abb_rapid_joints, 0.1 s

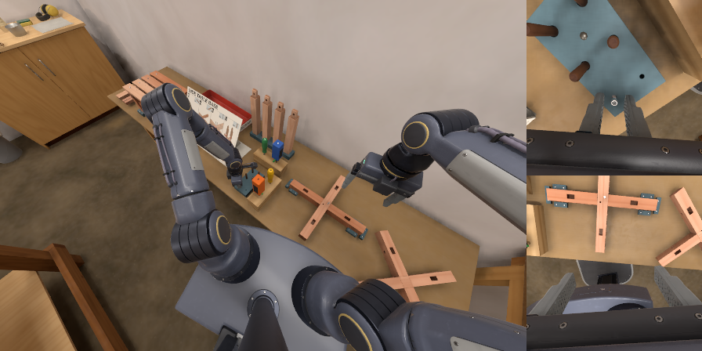R joints -46 3 -20 112 -18 75 37, 330 -147 426, 0 0 -100, -10 -100 0, 100. L joints 32 52 7 112 -76 24 -16, 381 314 48, 0 0 -100, -87 -49 0, 25. Torso joints 578. Base. Camera 34 28 855, 47 20 -86, 40 -92 0
T_ROB_R: MoveAbsJ [-45.6,2.8,-19.9,112.0,-17.6,75.0,37.4], vmax, fine, tool0;
T_ROB_R: g_MoveTo 100.0;
T_ROB_L: MoveAbsJ [31.7,52.0,7.5,112.0,-76.1,24.1,-15.8], vmax, fine, tool0;
T_ROB_L: g_MoveTo 25.0;
Set_torso [577.7];
Set_base [0.0,0.0,0.0];

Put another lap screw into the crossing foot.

T_ROB_L: g_MoveTo 0.0;
